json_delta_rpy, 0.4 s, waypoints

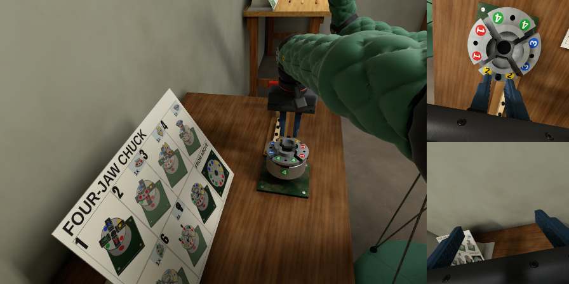R 552 -456 1308, 94 16 -30, 4 -93 -37, 110. L 559 -94 944, 0 0 -100, 97 -26 0, 22. Camera 711 543 1416, 6 -79 -61, -100 -2 -8

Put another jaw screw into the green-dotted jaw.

{"right": {"position": {"x": -0.2, "y": 0.0, "z": -0.2}, "rotation": {"roll": 0.0, "pitch": -0.1, "yaw": 0.0}}, "left": {"position": {"x": 10.4, "y": -108.8, "z": -52.4}, "rotation": {"roll": 0.6, "pitch": -0.2, "yaw": 0.5}}}
